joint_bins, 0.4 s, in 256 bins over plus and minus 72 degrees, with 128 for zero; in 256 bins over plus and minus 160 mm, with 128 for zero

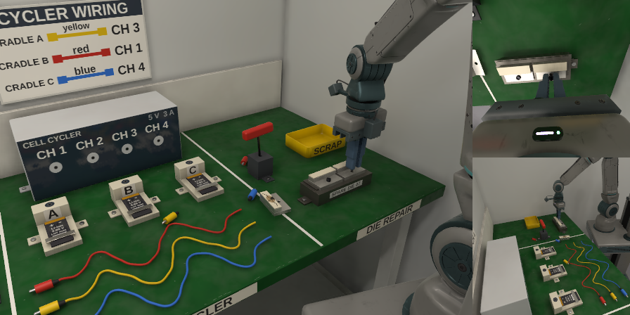R joints -18 6 -19 127 3 48 -22, 419 -4 62, 0 1 -100, 31 -95 -1, 9. Torso joints 366. Camera -254 433 489, 85 -21 -47, -25 -97 -2

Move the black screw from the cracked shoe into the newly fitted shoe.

128 129 128 129 128 127 128 1 128
